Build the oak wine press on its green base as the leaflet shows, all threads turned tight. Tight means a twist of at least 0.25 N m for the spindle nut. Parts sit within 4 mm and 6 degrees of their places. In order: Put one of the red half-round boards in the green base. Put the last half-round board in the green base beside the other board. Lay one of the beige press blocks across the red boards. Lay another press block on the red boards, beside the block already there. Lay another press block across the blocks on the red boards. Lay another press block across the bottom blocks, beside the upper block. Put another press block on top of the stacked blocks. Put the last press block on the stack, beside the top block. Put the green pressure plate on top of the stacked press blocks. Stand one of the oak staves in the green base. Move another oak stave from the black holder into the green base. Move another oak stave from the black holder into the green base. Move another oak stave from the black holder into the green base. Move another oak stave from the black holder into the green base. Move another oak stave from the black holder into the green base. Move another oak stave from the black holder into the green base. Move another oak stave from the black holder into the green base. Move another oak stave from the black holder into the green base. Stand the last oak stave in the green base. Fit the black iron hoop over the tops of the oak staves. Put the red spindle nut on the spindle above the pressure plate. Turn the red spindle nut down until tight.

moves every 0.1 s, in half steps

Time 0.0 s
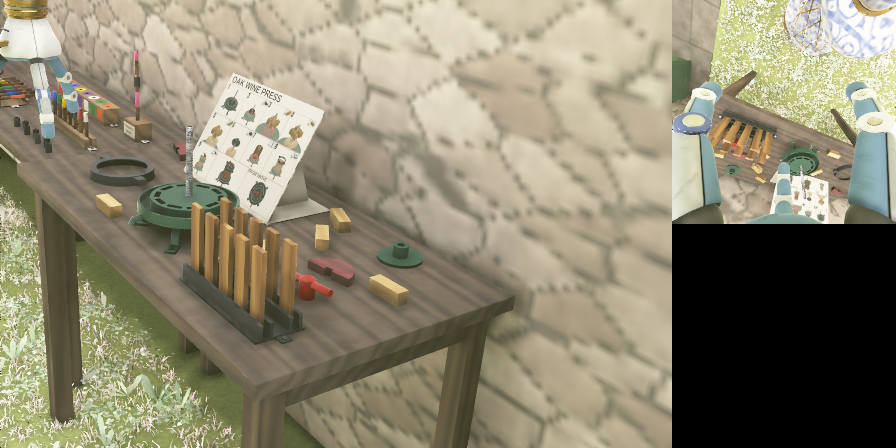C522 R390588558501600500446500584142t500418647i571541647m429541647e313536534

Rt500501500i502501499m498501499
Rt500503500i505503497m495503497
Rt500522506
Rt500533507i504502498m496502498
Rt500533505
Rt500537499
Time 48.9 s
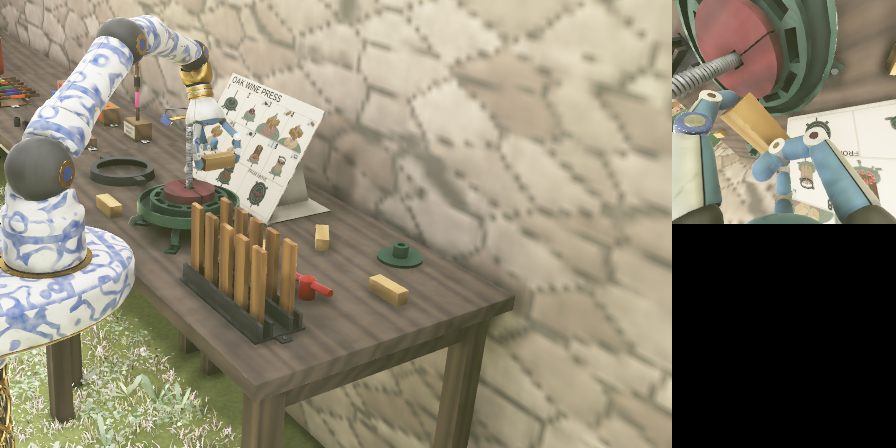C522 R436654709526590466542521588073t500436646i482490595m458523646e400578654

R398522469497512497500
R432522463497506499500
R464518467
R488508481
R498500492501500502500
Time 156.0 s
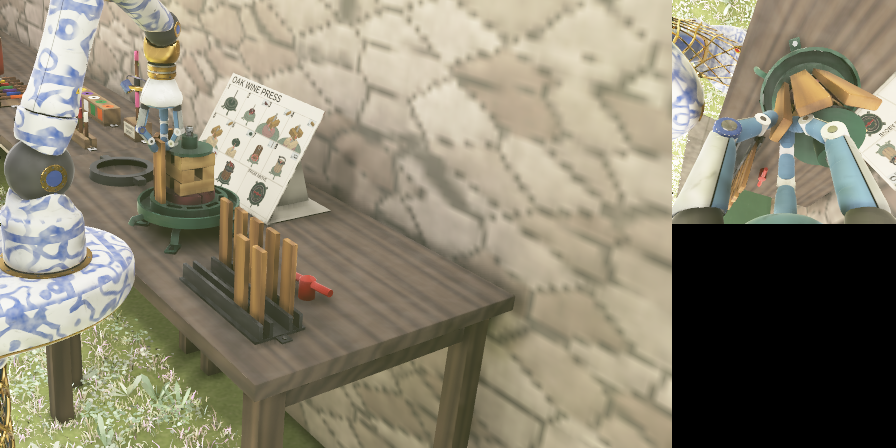C522 R416635677500600499580500560009t500483646i507508644m494508644e399540605

R500496500t500499500i501501500m499501500
R500490500t500499499i501501499m499501499
R501482497t500495499i506502500m494502500
R508466487t500487500i513505502m486505502
R520456471t500484501i518507503m481507503
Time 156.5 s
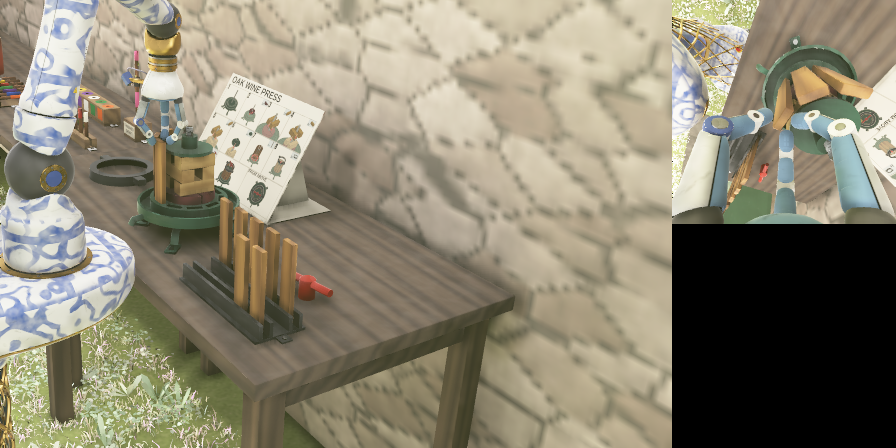C522 R417630675500600500580500560028t500474646i516512645m485512645e397539602

R543468436t500490500i515506502m485506502
R563488407t500496500m491504501
R569502394m495501500
R569508392
R569512392i501500500m499500500
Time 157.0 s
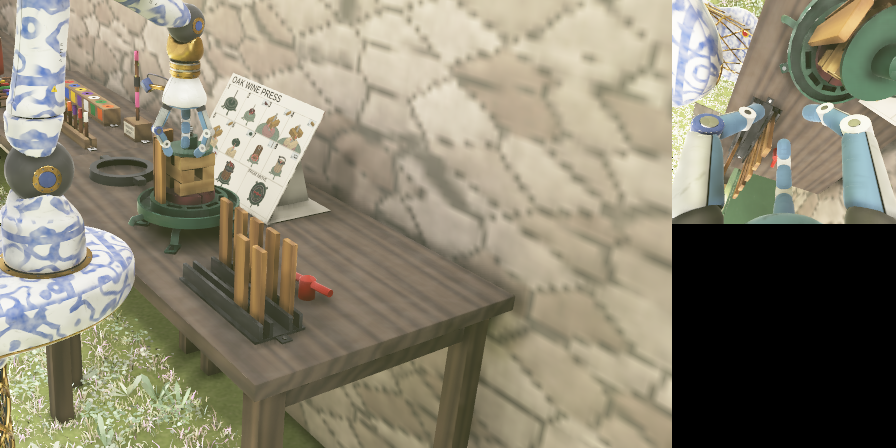C522 R434628649500600500580500560050t500467646i528517646m472516646e388536590

R568514390
R568514388
R566516389
R564518390
R566520389
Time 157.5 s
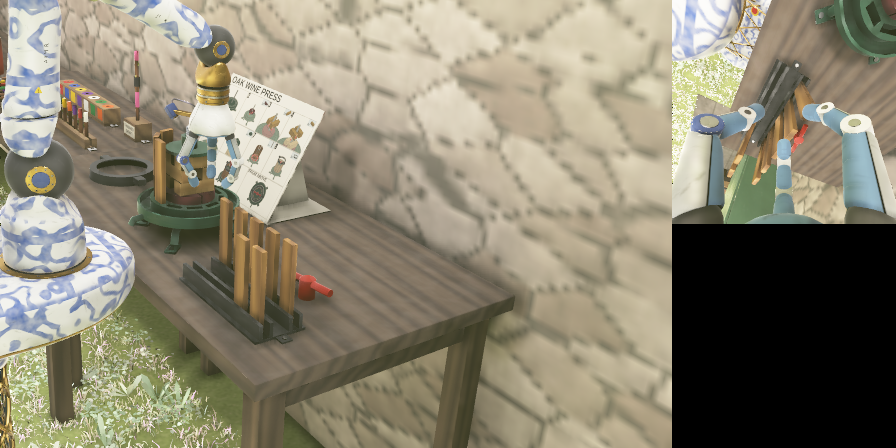C522 R452632619500600500580500560050t500467646i528517646m472516646e386536585

R566520389499498498500
R564522390
R562524392
R559524400
R544522427
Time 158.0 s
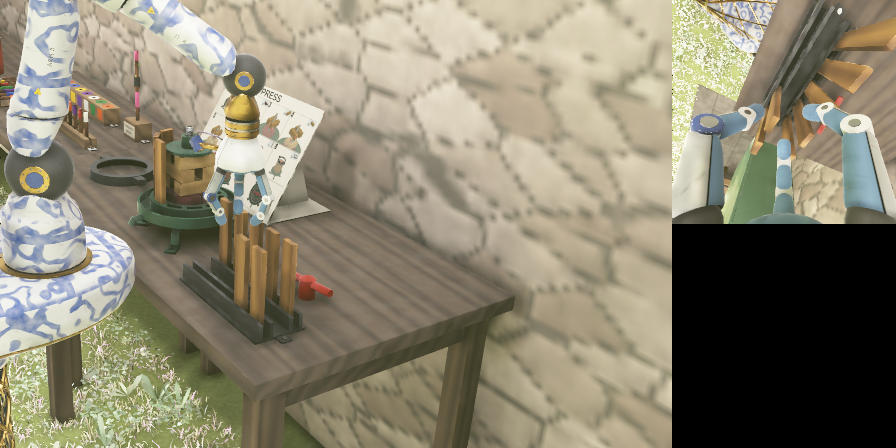C522 R468639591500600501580500560050t500467646i528517646m472516646e396537584

R526520456
R512512479
hold
hold
R500500500
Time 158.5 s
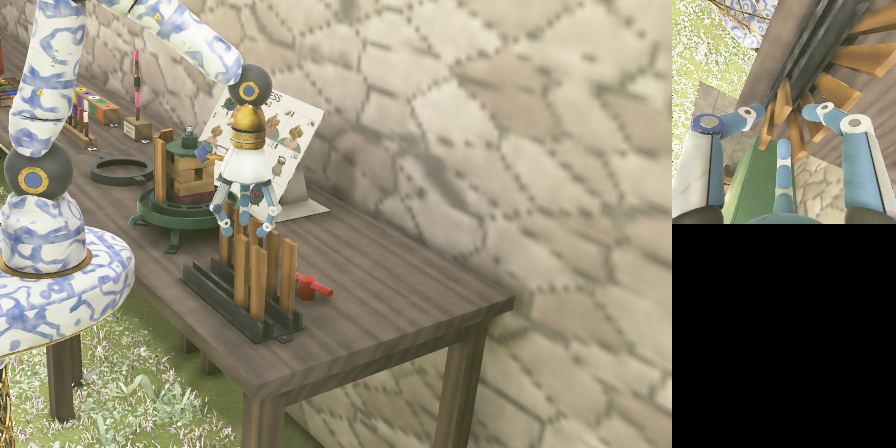C522 R470641587500600500580500560050t500467646i528517646m472516646e400537584

R500502500t500503500i498499500m502499500
R501508502t500508500i493496500m506496500
R501518502t500512500i490494500m510494500
R501530502t500512500i490494500m510494500
R501536502t500512500i490494500m510494500
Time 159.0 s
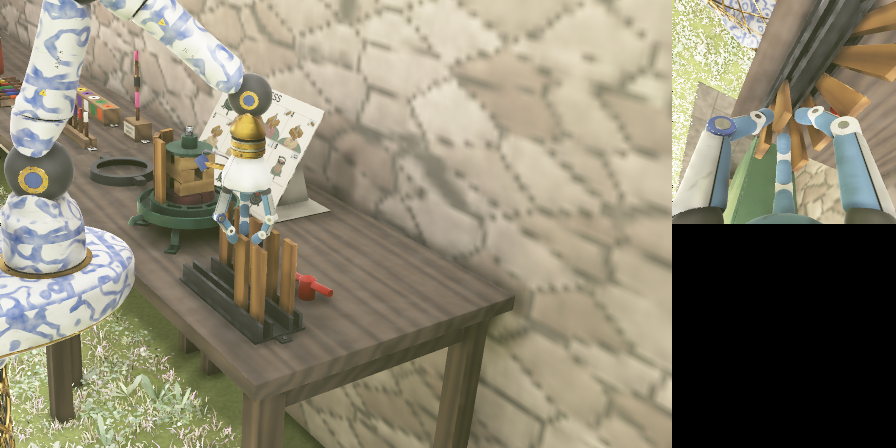C522 R471646587500600500580500560026t500480647i518511647m481511646e402538584

R503528501m507496500
R501516502t500508496i489493495m511494495
Rt500519488i476486483m524486483
Rt500529479i467479469m533480470
Rt500531478i473480473m526480474
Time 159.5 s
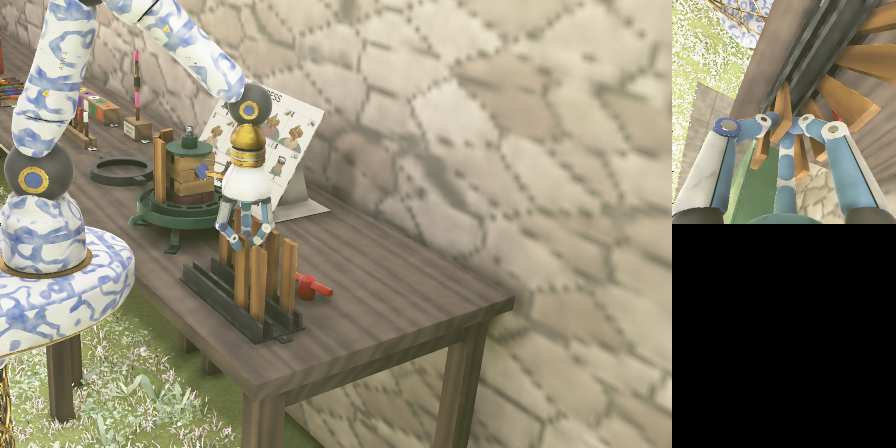C522 R471649587500600500580500560006t500486645i505507642m495508642e405539585

Rt500530479i473480472m527480473
R500488500t500530480i473480473
R500474500
R500458500
R500448500
